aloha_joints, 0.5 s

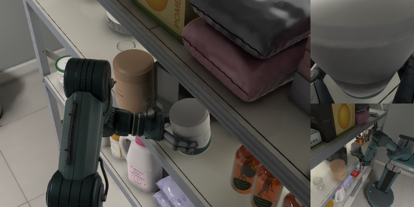R joints 44 -4 45 123 -93 81 -103, 244 -455 115, -57 -81 -14, -82 57 1, 86, tips 0 -51 122, 10 49 123, -10 49 123. Torso joints 951. Camera -379 59 1034, 59 -38 -71, -55 -84 0
[0.760, -0.069, 0.781, 2.145, -1.622, 1.415, -1.793, 0.81, 0.000, -0.051, 0.122, 0.010, 0.049, 0.123, -0.010, 0.049, 0.123, 0.951]

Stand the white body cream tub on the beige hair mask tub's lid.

[0.681, -0.102, 0.573, 2.203, -1.565, 1.385, -1.942, 0.67, 0.000, -0.020, 0.121, 0.010, 0.023, 0.122, -0.010, 0.023, 0.122, 0.952]
